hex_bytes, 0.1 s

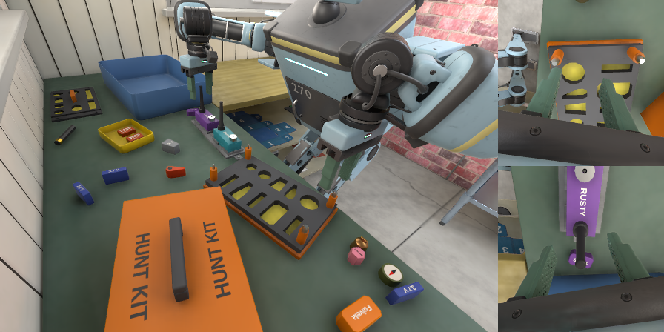R -142 306 772, 0 100 -1, -64 0 -77, 60. L 187 282 336, 1 100 0, -83 0 -56, 45. Base. Camera 419, 4 62 78, 100 -7 0

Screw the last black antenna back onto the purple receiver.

7E97F77417FE8027C9736800800800800800800966800800800
